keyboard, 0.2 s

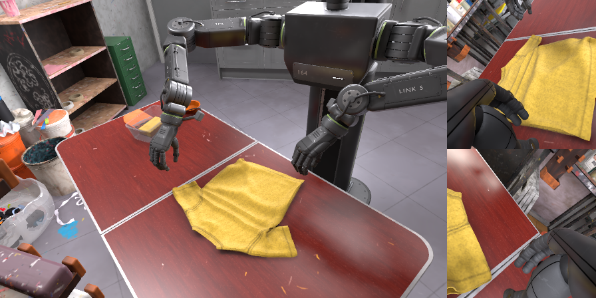R -213 526 647, -1 100 0, -56 -1 -83, 29, tips 13 20 104, 18 61 105, 3 62 105, -11 63 102, -23 65 92. L 171 509 571, 0 100 0, 98 0 22, 25, tips 13 -22 104, 17 -59 105, 4 -60 105, -10 -59 102, -23 -61 92. Base. Camera 619, -6 60 80, 99 10 0

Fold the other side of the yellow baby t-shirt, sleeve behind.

R> d4 f4 s4 e2 z5 thumb 0 -4 0 index 0 1 0 middle 0 0 1 L> a21 f1 w19 q4 x3 thumb 0 9 2 index 0 -3 1 middle 0 -1 0
